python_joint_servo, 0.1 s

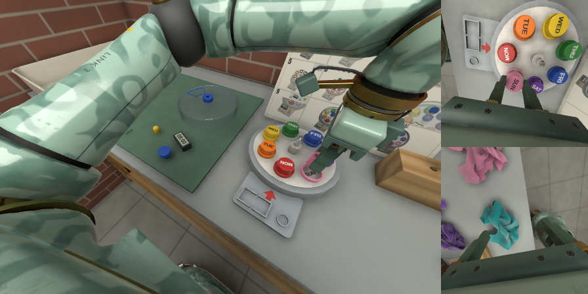R joints 44 140 -23 100 -80 110 -136, 360 -524 218, 0 0 -100, -100 -1 0, 110. L joints 126 6 -86 92 -113 118 -48, 485 -38 93, -1 1 -100, 99 -11 -1, 34. Torso joints 126. Base. Head 32 50. Camera 238 40 330, 54 34 -77, 53 -85 0
right.servo_j([0.760, 2.438, -0.398, 1.745, -1.394, 1.920, -2.376])
right.gripper.move(0.110)
left.servo_j([2.202, 0.104, -1.496, 1.610, -1.979, 2.054, -0.843])
left.gripper.move(0.034)
torso.move(0.126)
base.move(0.000, 0.000, 0.000)
head.move(0.557, 0.874)

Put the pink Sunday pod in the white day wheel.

left.servo_j([2.183, 0.101, -1.500, 1.616, -1.990, 2.033, -0.827])
left.gripper.move(0.032)
